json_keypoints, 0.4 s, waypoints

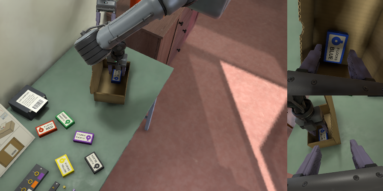R 426 115 992, -34 66 -67, 91 40 -7, 64. L 280 227 836, 0 0 -100, 91 41 0, 58. Base. Camera -156 937 1830, 20 -54 -82, -87 -49 11
{"right": {"points": [466.8, 35.3, 1071.6, 387.5, 98.0, 994.4, 464.6, 131.9, 988.8]}, "left": {"points": [279.7, 227.1, 956.1, 315.5, 243.1, 836.2, 244.0, 211.3, 836.1]}, "base": [0.0, 0.0, 0.000]}

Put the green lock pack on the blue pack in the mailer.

{"right": {"points": [466.7, 35.1, 1071.2, 387.4, 97.9, 993.9, 464.5, 131.7, 988.4]}, "left": {"points": [271.7, 249.3, 1024.7, 305.8, 269.0, 904.8, 237.9, 230.1, 904.6]}, "base": [0.1, -0.2, 0.000]}
